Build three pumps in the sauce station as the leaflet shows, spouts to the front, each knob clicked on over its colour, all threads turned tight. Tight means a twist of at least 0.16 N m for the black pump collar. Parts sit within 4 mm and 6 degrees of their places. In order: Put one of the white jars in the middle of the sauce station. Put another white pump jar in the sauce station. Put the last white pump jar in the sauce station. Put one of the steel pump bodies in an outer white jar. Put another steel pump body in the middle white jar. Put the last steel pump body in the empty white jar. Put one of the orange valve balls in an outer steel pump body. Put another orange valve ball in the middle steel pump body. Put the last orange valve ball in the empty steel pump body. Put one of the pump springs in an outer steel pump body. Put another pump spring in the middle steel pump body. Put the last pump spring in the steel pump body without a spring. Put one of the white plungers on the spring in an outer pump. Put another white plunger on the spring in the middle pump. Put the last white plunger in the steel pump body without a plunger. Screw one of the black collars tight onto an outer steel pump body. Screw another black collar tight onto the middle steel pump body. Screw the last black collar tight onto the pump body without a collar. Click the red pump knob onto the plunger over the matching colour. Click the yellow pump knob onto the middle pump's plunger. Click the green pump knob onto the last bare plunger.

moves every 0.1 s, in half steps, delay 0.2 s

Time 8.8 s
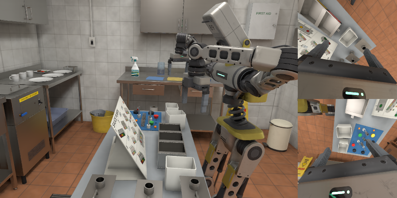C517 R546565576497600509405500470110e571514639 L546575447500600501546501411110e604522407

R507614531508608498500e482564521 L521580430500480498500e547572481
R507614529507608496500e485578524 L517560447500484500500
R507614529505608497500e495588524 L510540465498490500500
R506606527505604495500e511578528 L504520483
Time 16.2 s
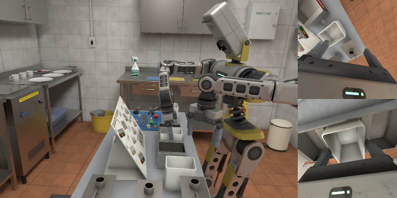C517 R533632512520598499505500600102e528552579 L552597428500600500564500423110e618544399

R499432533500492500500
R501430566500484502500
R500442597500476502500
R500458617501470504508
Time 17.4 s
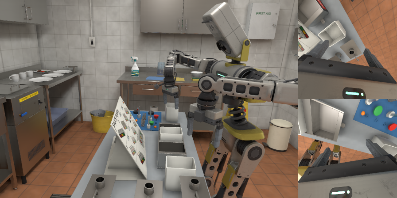C517 R538610570511599506447501584110e547539631 L552597428500600500564500423110e618544399

R533512626497444505500
R535514625497442503500
R537514625497442503500
R538514623495442503500e674570509
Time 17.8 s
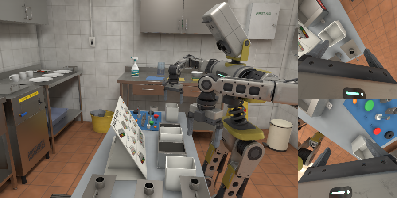C517 R545612597504600505417500556110e576549653 L552597428500600500564500423110e618544399

R539516614496446501500e650556490
R536516603496450501500e620538479
R527514582498462500500e581522479
R519510555500476500500e546510485
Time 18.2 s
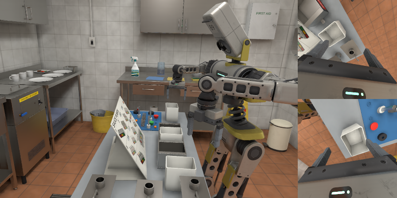C517 R553615621500600501402500518110e613563656 L552597428500600500564500423110e618544399

R508504527500488498500
R502502510
hold
hold
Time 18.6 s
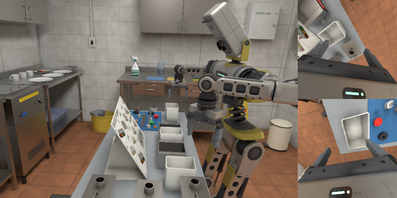C517 R556616631500600499400500502110e625566653 L552597428500600500564500423110e618544399

hold
B509500500
B522500500
R496500499 L496502499 B530500500
B526500500
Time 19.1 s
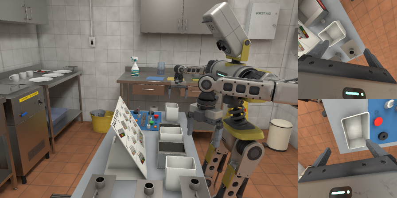C517 R556616631500600500400500502110e624566653 L551597428500600500564500423110e617544399

hold
hold
R506500501500500502500
R500500500
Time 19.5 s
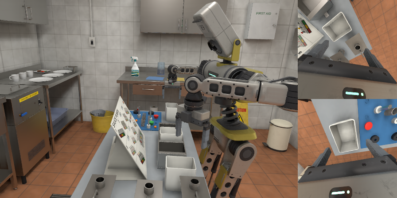C517 R544616629501600500400501502110e613565651 L540598426501600500564499423110e607544398

hold
hold
hold
hold
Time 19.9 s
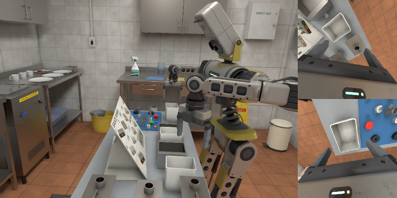C517 R546616630500600500400500502110e614565651 L541597426500600500564500423110e608544398

R500502500
R501516496
R503532493
R503544493
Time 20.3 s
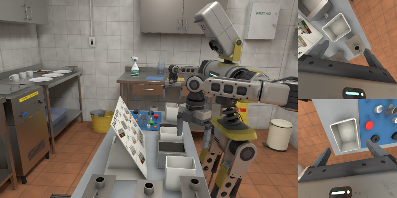C517 R546617630500600500400500502110e614565651 L541597426500600500564500423110e608544398

R501552494500498500500e496502501
R501554496e496504501
R500550498e492500502
R502540500e494498501
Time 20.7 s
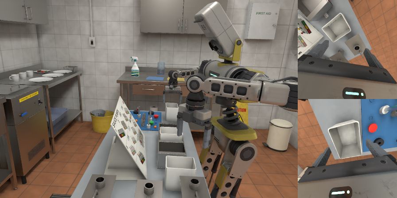C517 R546628628500600500400500501110e614565652 L541597426500600500564500423110e608544398

R502530502e498500500
R500516500
hold
hold
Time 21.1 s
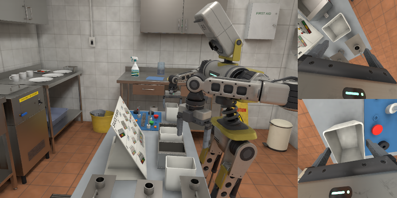C517 R546635628500600500400500501110e613565652 L541597426500600500564500423110e608544398

hold
R500500500500500500471
hold
hold
hold
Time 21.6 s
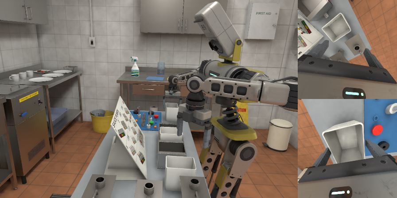C517 R546635628500600500400500501092e612565652 L541597426500600500564500423110e608544398

hold
hold
R499478496500498498500
R495456487500492498500
R482444459500476500500
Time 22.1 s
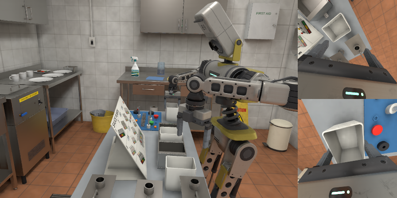C517 R546635628500600500400500501089e612565652 L541597426500600500564500423110e608544398

R469440429500460500500e436490517
R461440410500448500500e404480518
R459444403498442500500e386464514
R462448396498440500500e371454501
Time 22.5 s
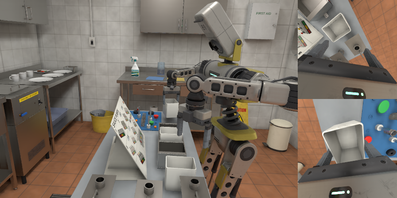C517 R541622617501600500402501479090e605563654 L542597426500600500564500423110e608544398

R463452392498442500500
R467458391500442502500
R474466385498440502500
R481476381498440500500
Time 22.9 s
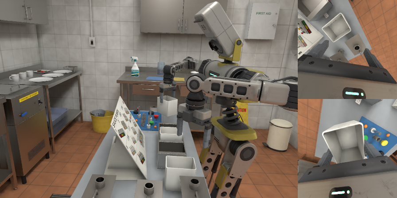C517 R532610591500600500425501434089e569549652 L541597426500600500564500423110e608544398

R484484378498442500500e376440416
R490494377498444500500e384452397
R497500378498446500500e399466392
R500506385498450500500e416480392
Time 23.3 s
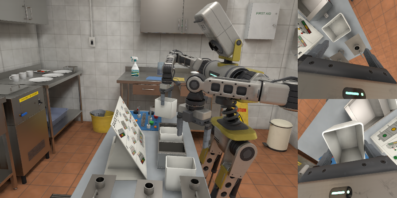C517 R529607569500600500456500410089e548539640 L541597426500600500564499423110e608544398

R500508400498458500500e436492402
R498512427498470500500e458500425
R498516455498482498500
R497512480498492500500
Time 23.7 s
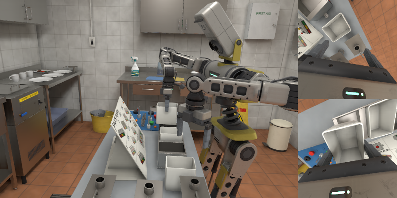C517 R529608546500600501489501401090e529534617 L541597426500600500564500423110e608544398

R499504496498498500500
hold
hold
hold
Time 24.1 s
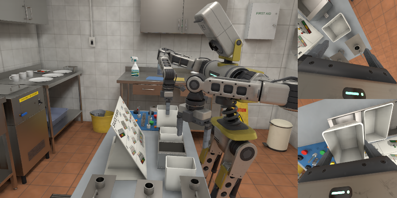C517 R529610542501600500495500400090e526535611 L541597426500600500564500423110e608544398

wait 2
R512502499
R524506497
R524510497
R518514498
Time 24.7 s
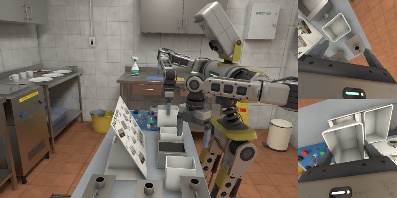C517 R531611542501600499495499400090e526535611 L541597426500600500564500423110e608544398

R510522500
R502530502
R500542502
R500552500
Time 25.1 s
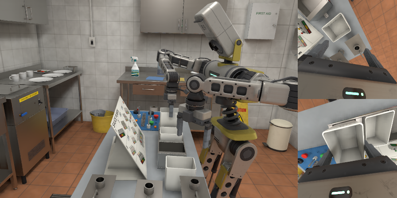C517 R534615541501600499495499400090e525537609 L541597426500600500564500423110e608544398

R500556500
R500554498e492526481
R500546500
R500534500
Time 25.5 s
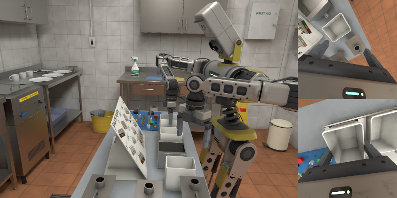C517 R534627541501600499495500400090e523543608 L541597426500600500564500423110e608544398

R500518500
R500506500500500502512
R500500500
hold
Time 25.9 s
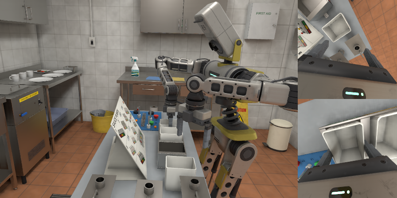C517 R534633541500600499495499400090e522547606 L541597426500600500564500423110e608544398

hold
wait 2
R500476500 L496514509500514500500
R498450502 L490528521500532500500
R497426515500502500500 L485544532500550500500
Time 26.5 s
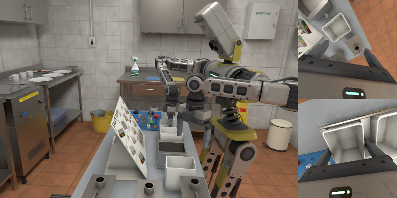C517 R534632541500600500495500400102e522547605 L541598426500600500563500422110e608544398

R495410530500508498500 L482556539500562500500
R489412560502516498500 L481560541500564500500
R483424586502522500509e566466600 L482554537500560500500
R481444605500524500500e585486610 L486540528500546500500e466508506
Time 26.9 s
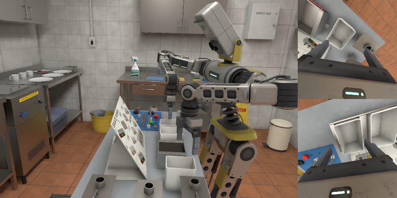C517 R533613548500600500488500401102e529537617 L537610434501600500522499402110e598542399

R479460616500526500500e597510609 L490528519500530502500e479518505
R478474620502526500500e603530599 L496514509500514502500
R479482622502526500500e605542583 L499504504
R479490624502526498500e606546568 L500500502500500500500
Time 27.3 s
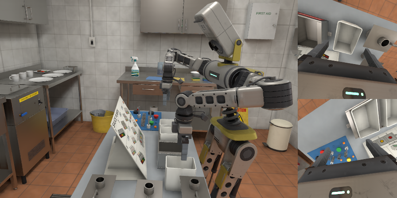C517 R529604569500600499472499404110e544536636 L535616439500600500497500400110e593544400

R477494624502526498500
R477498616502524500500
R481500603504520499500
R487502579504516499500
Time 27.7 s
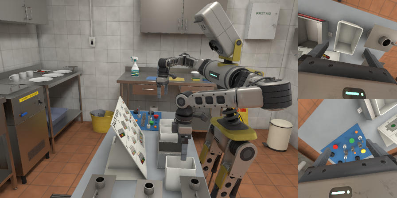C517 R524601595500600498455499411110e567546651 L535616439500600500497500400110e593544400

R492502553502510500500
R494502528502506502500
hold
hold
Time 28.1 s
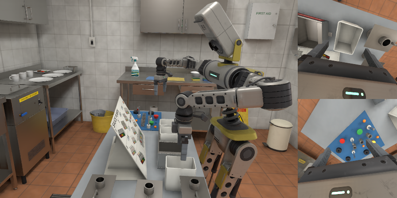C517 R522601609500600499446499416110e578553655 L535616439500600500497500400110e593544400

R500500500
L500502500
L498514500500504500500
L498530502500506500500
L500544502500506500500
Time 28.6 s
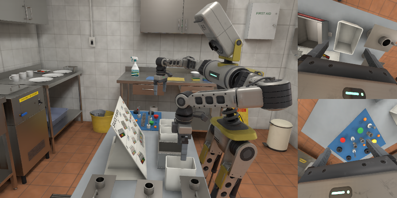C517 R522601610500600500446500416110e578553655 L535617439500600500497500400110e593544400

L500552502502504500500
L500554500
L500552500500502502500
L500540500
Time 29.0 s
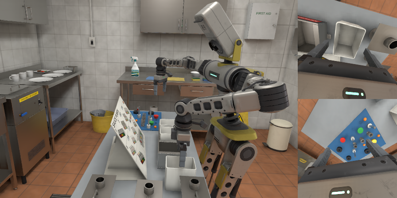C517 R522601610500600500446500416110e578553655 L535625440501600500493500400110e590546400

L500528500
L500514500
L500504500
hold
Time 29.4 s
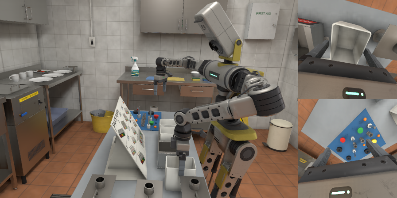C517 R522601610500600500446500416110e578553655 L535635440500600500492500400110e588549401

hold
L500500500500500498471
hold
hold
hold
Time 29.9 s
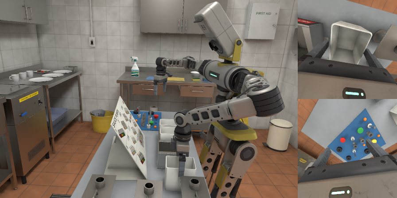C517 R522601610500600500446500416110e578553655 L535635439500600500492500400104e588549401

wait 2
L500476500
L499448504
L496420519
L492404539
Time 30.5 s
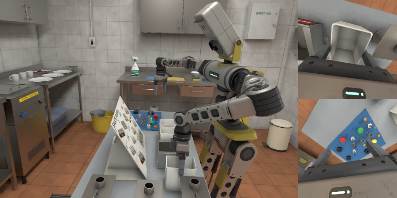C517 R522601610500600500446500416110e578553655 L535633439501600500492500400089e588549401

L486404565500498500500
L481416588
L479444607500498500500e417458542
L477474616e406464554
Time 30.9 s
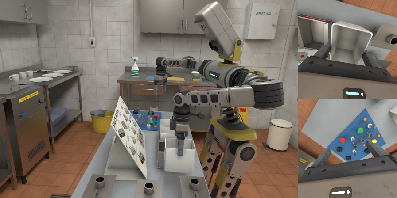C517 R522601610500600500446500416110e578553655 L534614448500600500493500400089e586543401

L477498614500498502500e406478563
L479512603e416490564
L484518573502498500500
L491520543
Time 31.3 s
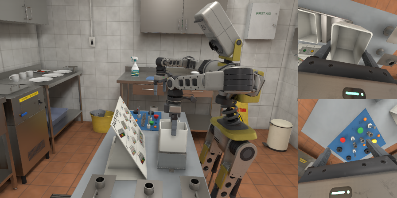C517 R522601610500600500446500416110e578553655 L529607472500600499494499400089e567536413

L496514519
hold
hold
hold
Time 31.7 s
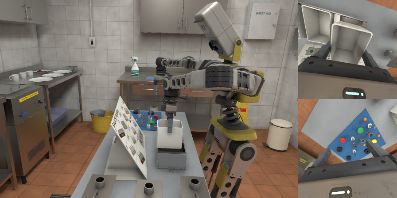C517 R522601610500600500446500416110e578553655 L527611483501600500495500400089e558536421

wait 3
L510502498
L519504496
L519508496
L514512497
